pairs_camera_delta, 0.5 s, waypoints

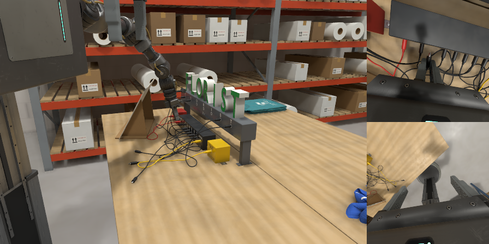R -100 -165 484, 1 95 32, -20 31 -93, 110. L -37 -23 1451, 24 90 37, 32 29 -90, 11. Base. Camera 530, -1 -95 -32

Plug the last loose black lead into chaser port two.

R: position x=+0 y=+0 z=+0 | L: position x=+17 y=+42 z=+5 rotation rx=+0.1 ry=+0.2 rz=+0.4 grip=-11 | base forward=+0 left=+0 turn_left=+0.0
